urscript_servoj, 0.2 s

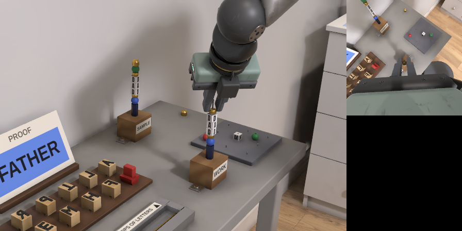R joints 7 20 49 117 -55 62 -62, 469 165 160, 36 -37 -86, -71 -70 0, 13. Torso joints 447. Camera 11 1036 572, 48 -77 -41, -84 -55 5
servoj([0.1185, 0.3487, 0.8624, 2.0341, -0.9512, 1.0803, -1.0764])
rq_move(225)
set_torso([0.447])

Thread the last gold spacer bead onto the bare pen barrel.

servoj([0.1166, 0.3505, 0.8607, 2.0352, -0.9535, 1.0792, -1.0734])
rq_move(195)
